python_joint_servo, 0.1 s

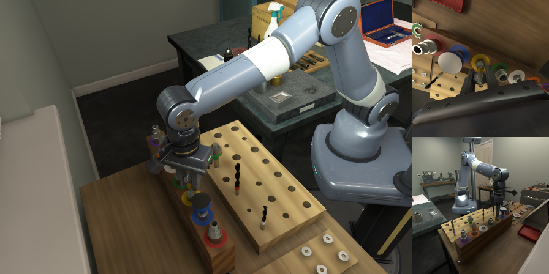R joints -33 44 60 0 76 -43, 524 303 963, 0 1 -100, 97 -25 0, 24. Torso joints 460. Base. Camera 387 722 1506, 15 -73 -67, -99 -15 -6
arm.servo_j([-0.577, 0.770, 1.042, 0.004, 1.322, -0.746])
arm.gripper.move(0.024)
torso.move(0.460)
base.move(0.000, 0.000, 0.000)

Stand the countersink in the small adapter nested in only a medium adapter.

arm.servo_j([-0.575, 0.772, 1.054, 0.005, 1.307, -0.748])
arm.gripper.move(0.013)
